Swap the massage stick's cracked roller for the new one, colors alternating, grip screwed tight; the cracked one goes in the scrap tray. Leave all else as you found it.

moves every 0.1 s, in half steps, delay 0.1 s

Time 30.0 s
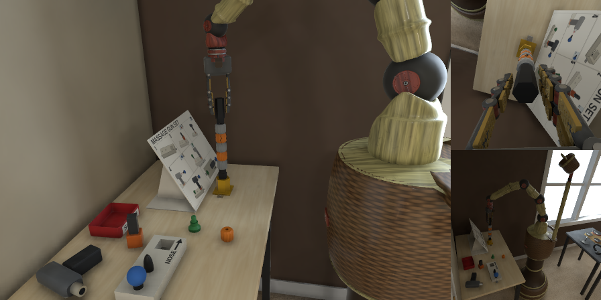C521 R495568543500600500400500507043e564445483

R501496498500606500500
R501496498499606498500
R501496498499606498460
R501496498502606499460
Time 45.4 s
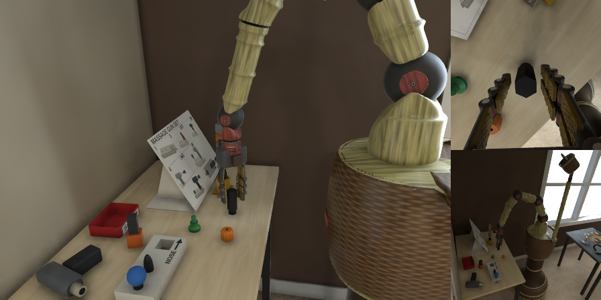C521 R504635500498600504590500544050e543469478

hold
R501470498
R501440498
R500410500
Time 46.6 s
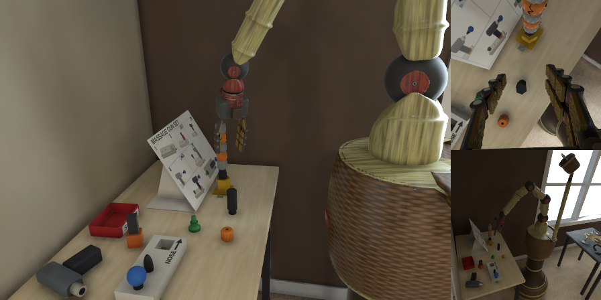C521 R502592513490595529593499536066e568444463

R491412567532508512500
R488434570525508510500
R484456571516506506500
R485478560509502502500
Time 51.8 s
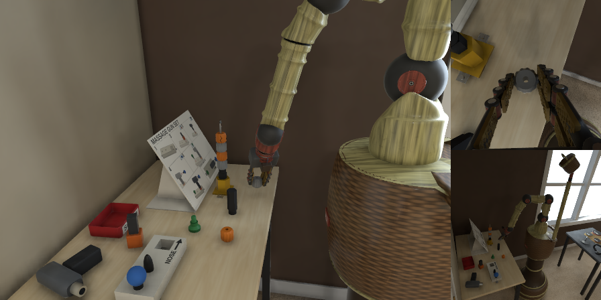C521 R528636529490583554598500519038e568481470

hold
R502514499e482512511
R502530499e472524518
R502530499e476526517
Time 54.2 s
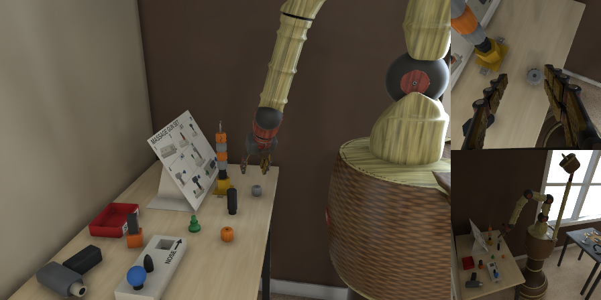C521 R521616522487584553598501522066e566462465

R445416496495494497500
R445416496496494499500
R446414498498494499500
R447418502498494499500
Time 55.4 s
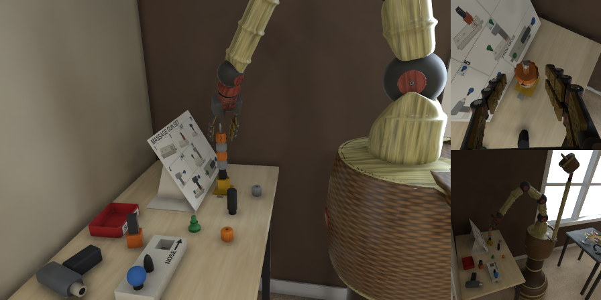C521 R496593539485586549596500529066e559448472

R499498511
hold
R501498498501500502460
R501496498501500502460
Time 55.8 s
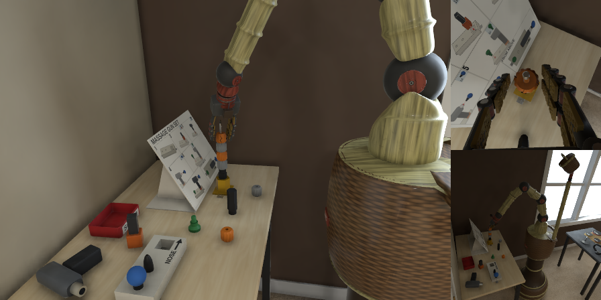C521 R495594541485586549596500528049e558449474

R501496498500500500460
R501496498500500500490
R501498498500500500490
R501498498500500500490
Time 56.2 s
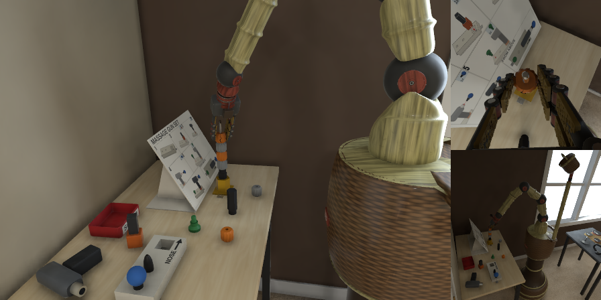C521 R495594541485586549596500528039e558449474

hold
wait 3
R503496497
hold
hold
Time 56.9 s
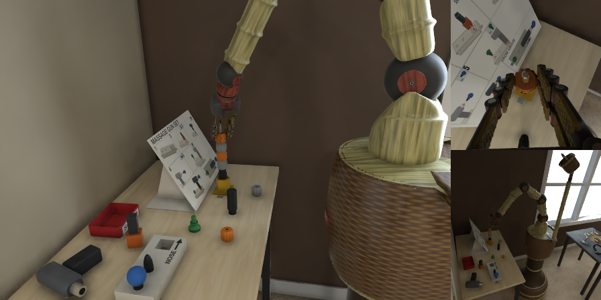C521 R495594541485586549596500528038e558449474

hold
R503470497
R503442497
R503420497
R503414497
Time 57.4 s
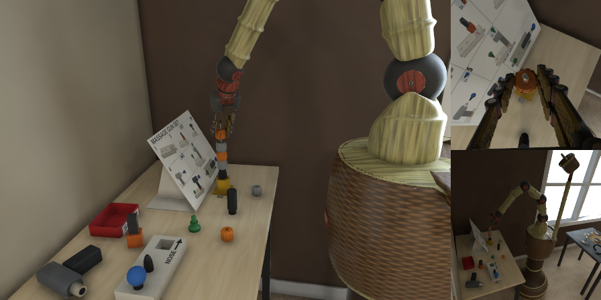C521 R495586541485586549596500529038e563442472

R501416498
R498424494
R485434490499498498500
R468444480499496498500
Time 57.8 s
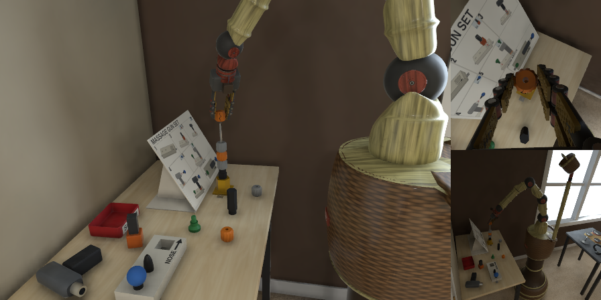C521 R495571541485586549596500529038e568436468

R441470464498492501500
R421494447498488501500
R418510435498484499500
R421514430498480499500
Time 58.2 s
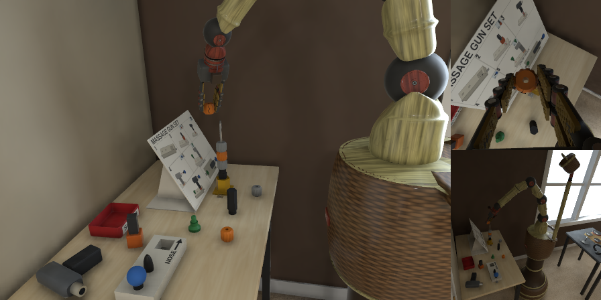C521 R481565531483586547594500535038e563436463

R430520426498478501500
R437524422499476502500
R437524420497476503500
R435524420496476501500
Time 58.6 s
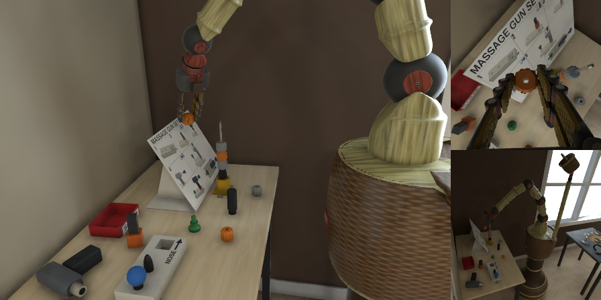C521 R465570515476587543587499550038e556439459

R434528423498476501500
R432532425499476502500
R431536429499476502500
R430540438499476502500
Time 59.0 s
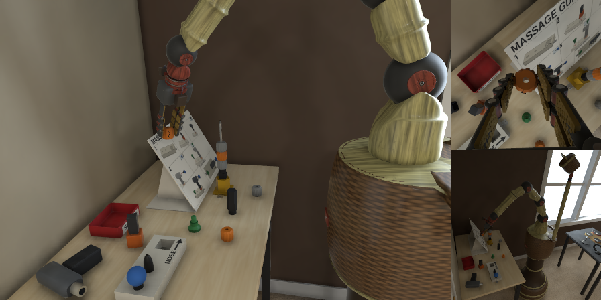C521 R450577498469587537577500564038e546445455

R428548449499478502500
R427556460501478502500
R424564471501480504500
R425568483501482504500
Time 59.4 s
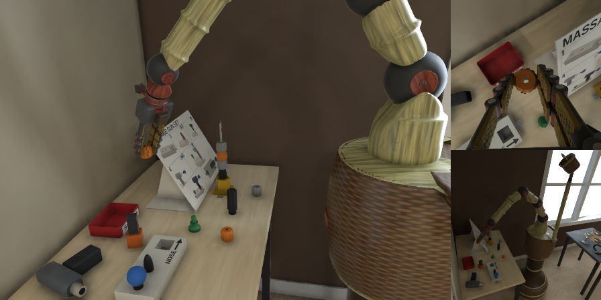C521 R436587488464587533566499575038e536453453

R428572494501484504500
R431572506502484506500
R435576513501486504500
R441578518499490504500
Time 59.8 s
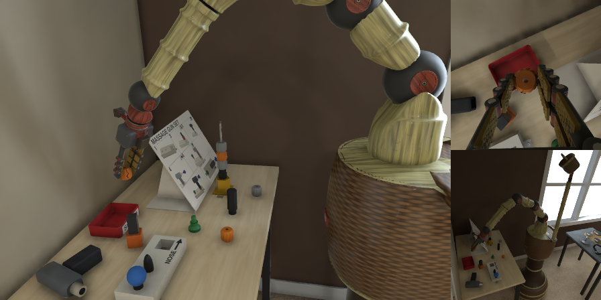C521 R417605485459586528556499583038e519473455

R453574519499494504500
R467566517501496504500
R479548514
R490532511501498502500
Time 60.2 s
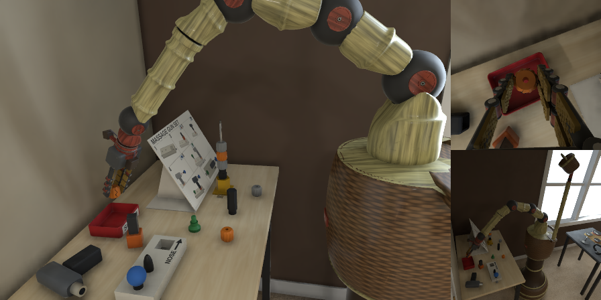C521 R407622488457586526552500585038e512488458

R498512507
R503502503
hold
hold
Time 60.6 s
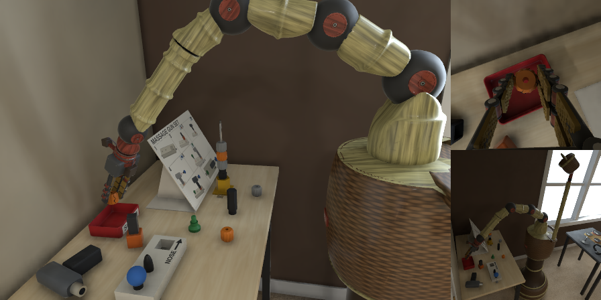C521 R406625489456586526551500586038e511490458

hold
hold
R503496503
R505496505
hold
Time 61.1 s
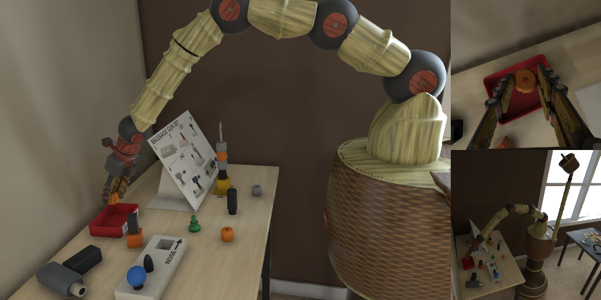C521 R406625489456586526551500586038e511490459

hold
hold
R497520503
R491544505
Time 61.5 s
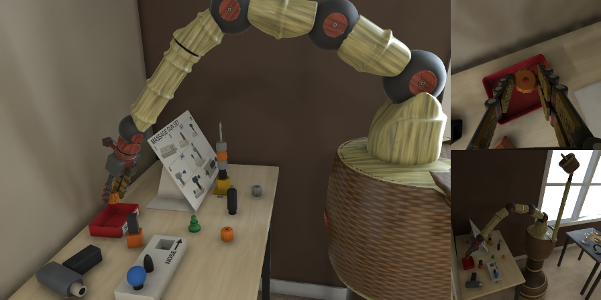C521 R406626490456586526551500586038e510492459

R493562504
R497560503
R502548501
R504532501
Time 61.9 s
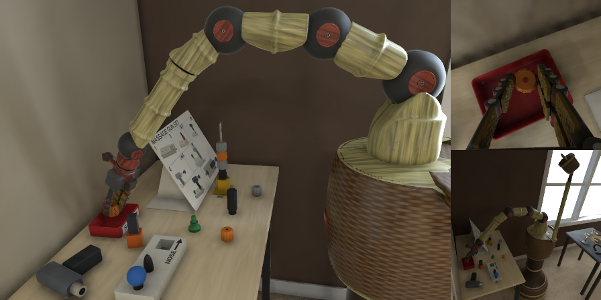C521 R404640490456586526551500586038e507503460

R504522501
R504516499501500502510
R504508499
hold
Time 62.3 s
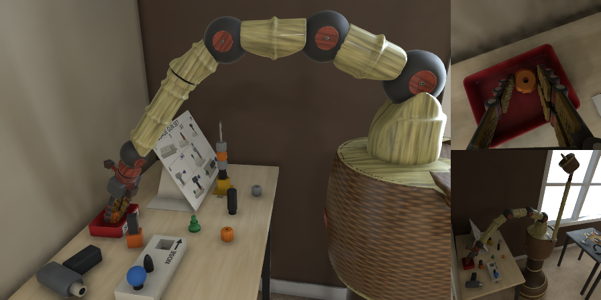C521 R404644490455586526551500586038e507507460

R506502500
hold
hold
hold
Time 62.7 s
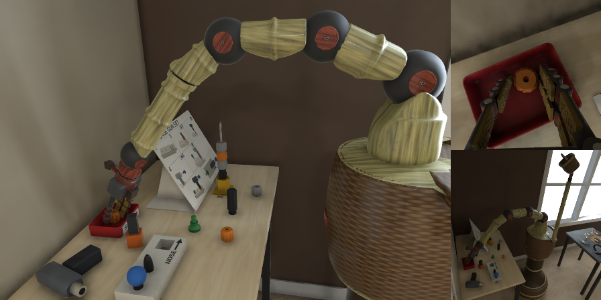C521 R404644491456586526551500586049e506507460

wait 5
R506496498
hold
hold
hold
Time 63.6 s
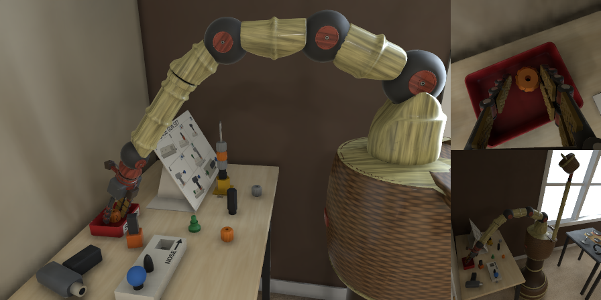C521 R404644490456586526551500586049e507507460

R510472497
R516444491
R524416487
R535408484
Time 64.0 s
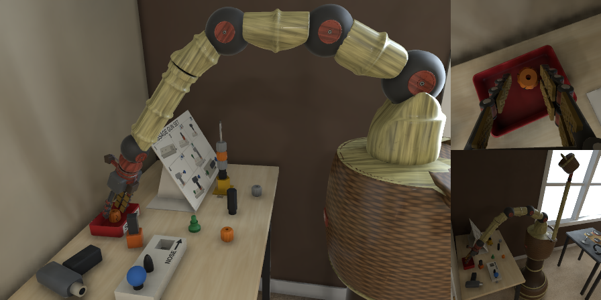C521 R406637489455586526551500586049e508502459

R549410481500502500500
R568426476500504500500
R584444473502506499500
R594458471502506499500
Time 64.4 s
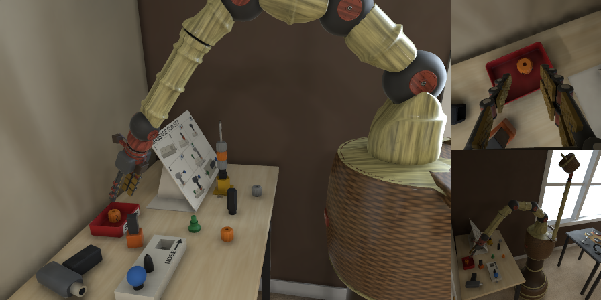C521 R420618484455585528553500585049e520480455

R599470469499508498500
R602476471499508498517
R602484471502506499500
R603492468502506499500
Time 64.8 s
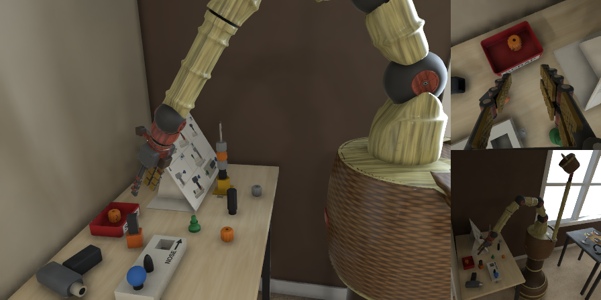C521 R438613478456585530557500582049e531472451

R603498468500508500500
R604502470500508500500
R604506470500508500500
R602506471500508500500
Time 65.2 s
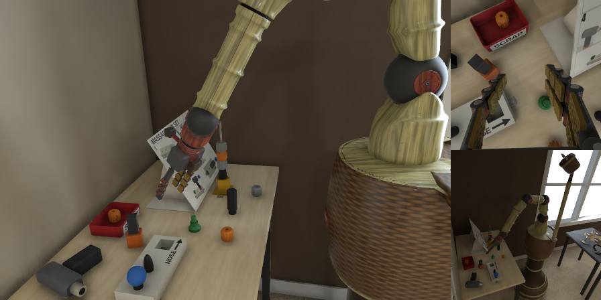C521 R463614470457584533562500579066e551468444

R603506468500506500500
R603508468500506500500
R604508470502508499500
R602508471502508499500
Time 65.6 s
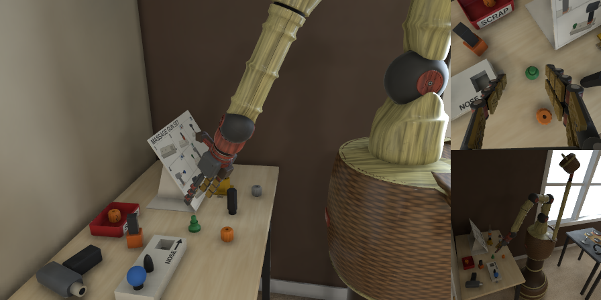C521 R482615464458584535565501576066e563467441

R598516472500506500500
R591528476500506500500e529508484
R567544486e493522488
R534556497e460532490
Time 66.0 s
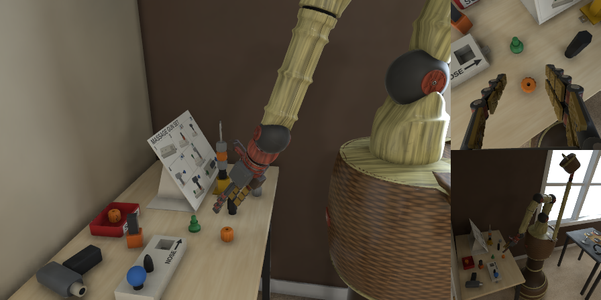C521 R503622458459583538569500573066e573468437

R513554503499502498500e451530496
R501536504e460522498
R501514504
R505500503
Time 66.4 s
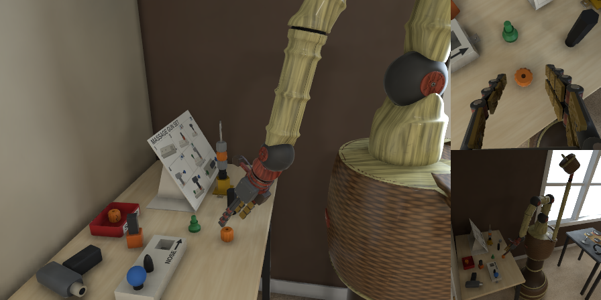C521 R504631458461584538569499572066e565474436

hold
hold
hold
hold
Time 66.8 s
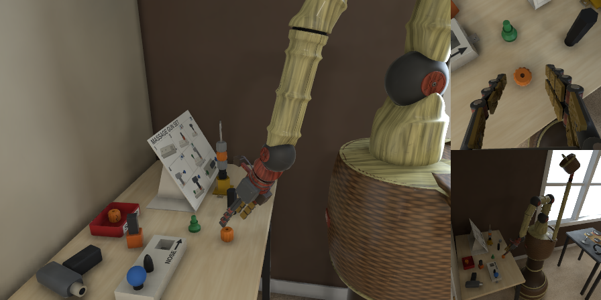C521 R505631458461584538569500572066e566474436

R499498502
R499498502
hold
hold
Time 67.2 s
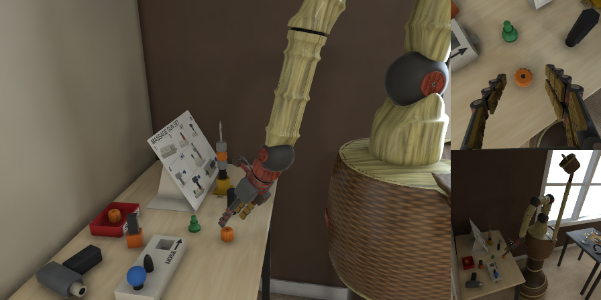C521 R504631459461584538569500572066e565474436

R495522503e469518500
R489546505e444536499
R487552506
R488544503499500502460e461538500
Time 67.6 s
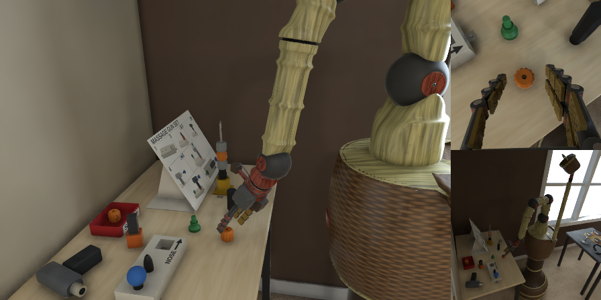C521 R501639459461584538569499572066e557480436

R495532505499500502460
R500524506500500500460
R497510505
hold
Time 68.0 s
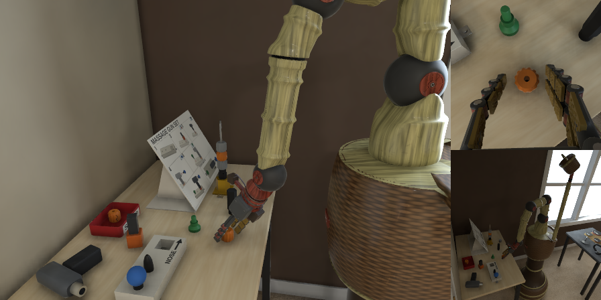C521 R500645460461584538569500572065e553485436

R502498501500500500460
R502498501500500500460
R502498501500500500460
R502496501499500502460
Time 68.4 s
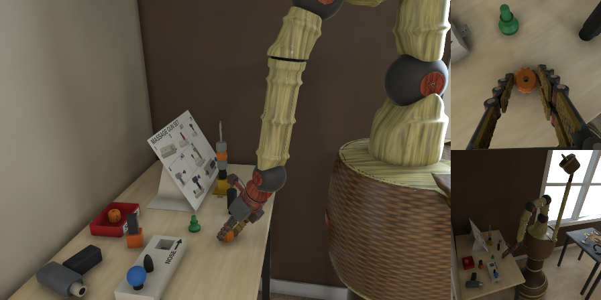C521 R500645460461584538569500572039e552485436

hold
R502496501500500500500
hold
hold
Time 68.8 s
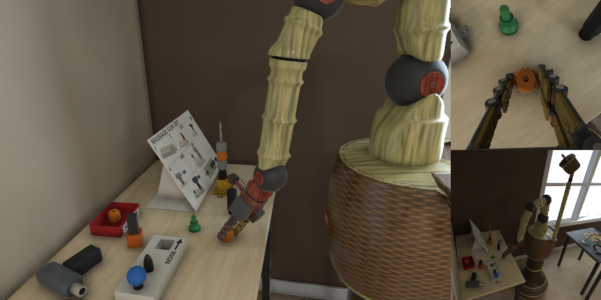C521 R500645460460584538569500572038e553485436

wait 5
R502496501
hold
hold
hold
R502470501
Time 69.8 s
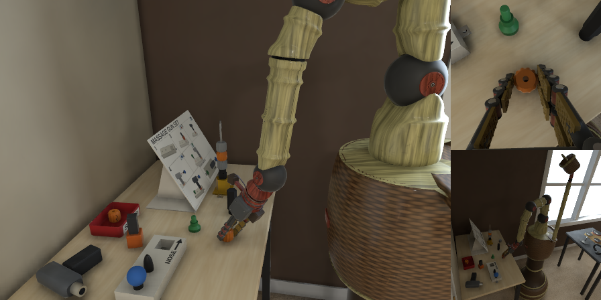C521 R500645460460584538569500572038e553485436

R503442503
R503414505
R503400512500502500500
R502396524499506498500
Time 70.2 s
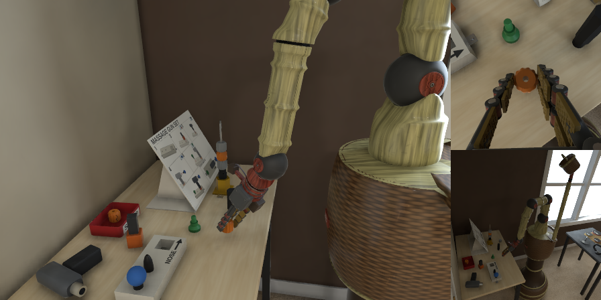C521 R500631461460583538569501572038e560471437

R502400539499510498500
R503408557499514498500
R505416571499518498500
R503424580499520498500
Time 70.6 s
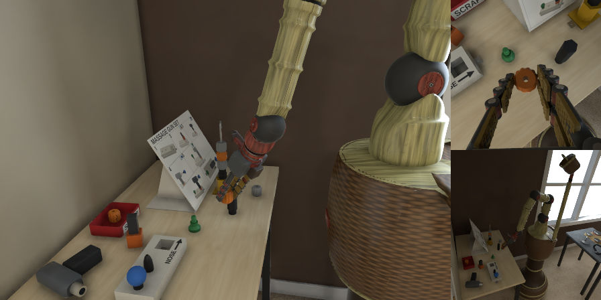C521 R501611470464584539575501567038e567454443

R504430586501522498500
R505432588501522498500
R505432588502522499500
R505432588502522499500
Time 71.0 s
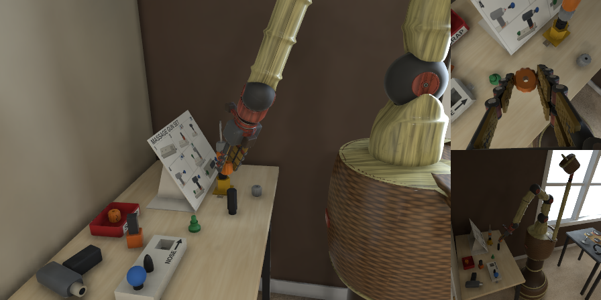C521 R501596488471585544584501555038e570443449

R505432588502522499500
R505432588502522499500
R505432588504522499500
R502436586504520499500
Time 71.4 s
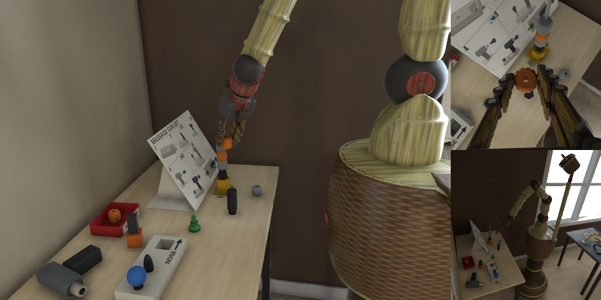C521 R501582507478585548591501541038e573436455

R500442585504518501500
R496454576502514501500
R492468564502508499500
R492480548502504499500
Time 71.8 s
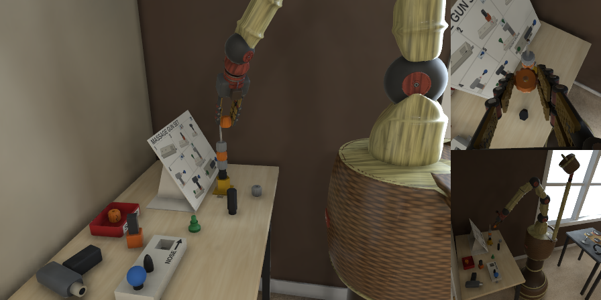C521 R500572522483584551595501531038e574433458

R494488531
R496490518
R500492508
R501494504
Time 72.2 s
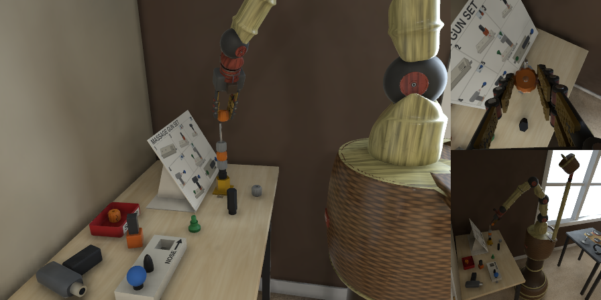C521 R498570531484584552596500529038e572434461

hold
hold
hold
hold
hold
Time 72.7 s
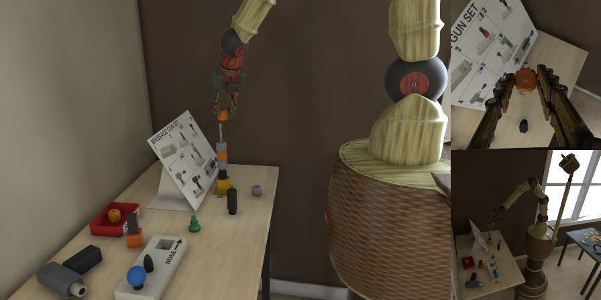C521 R498569531484584552596500529038e572434462

R503498495
hold
hold
hold
R498496517502500499500
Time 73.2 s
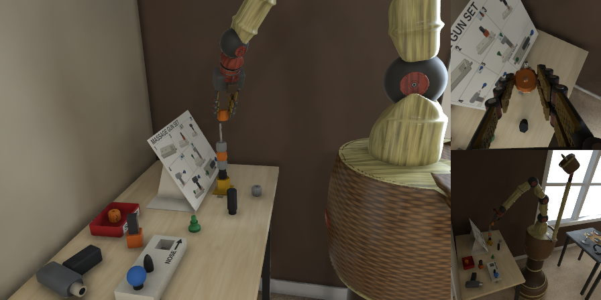C521 R498569531484584552596500529038e572434462

R492496533
R491498542502500499500
R492498539504500499500
R497502526
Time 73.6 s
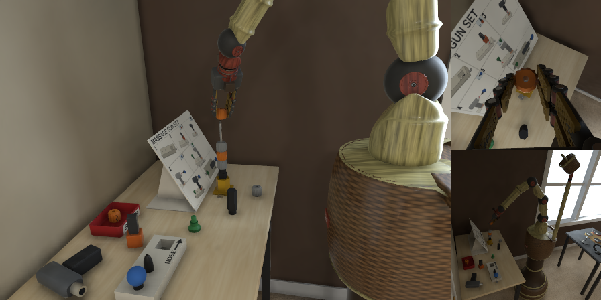C521 R496569537485583553596499529038e570435465

R497504513
R501508502
R501510498
R501508498
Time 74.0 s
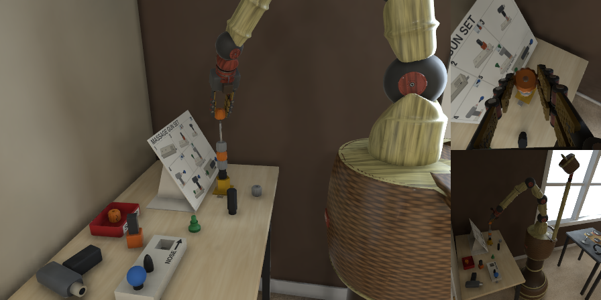C521 R495571541485583554596498529038e568437467

R501506498
R501504498
hold
hold
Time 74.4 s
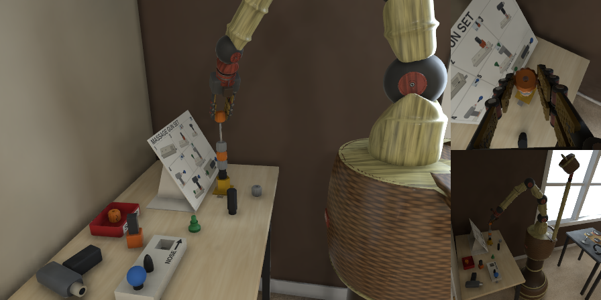C521 R495574541485583554596498529038e567438468

hold
R504518499
R504540499
R502558499
